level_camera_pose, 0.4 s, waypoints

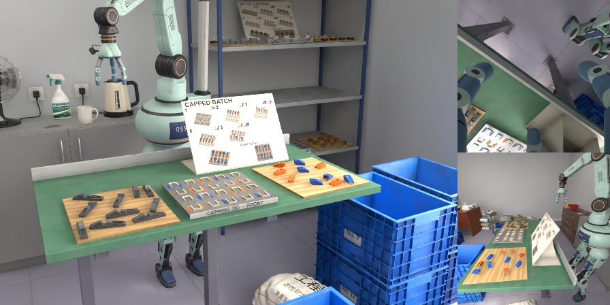R -487 259 1913, 0 100 0, 83 0 56, 103, tips 0 -57 153, 53 30 152, -53 30 152. Base. Camera 603, 0 29 96, 100 1 0
R378565728500600500583500556103t500500500i500500500m500500500 B500500500

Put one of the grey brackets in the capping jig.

R378565728500600500583500556062t500516498i479489499m521488499
